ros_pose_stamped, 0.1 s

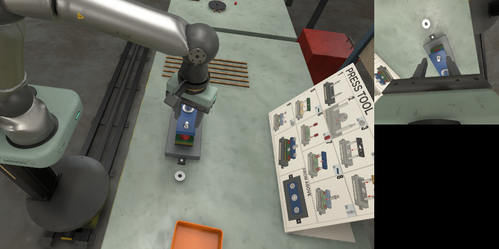R 570 -53 166, 0 0 -100, -94 35 0, 48. Base. Camera 558 -449 649, 2 61 -79, 99 9 9
pose: {position: {x: 0.5696, y: -0.0533, z: 0.1664}, orientation: {x: -0.572, y: 0.820, z: 0.001, w: 0.001}}
gripper: {position: 0.0480}
base: {forward: 0.0000, left: 0.0000, turn_left: 0.000}

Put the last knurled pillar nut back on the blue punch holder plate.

pose: {position: {x: 0.5700, y: -0.0945, z: 0.1384}, orientation: {x: -0.664, y: 0.747, z: 0.001, w: 0.001}}
base: {forward: 0.0000, left: 0.0002, turn_left: 0.000}
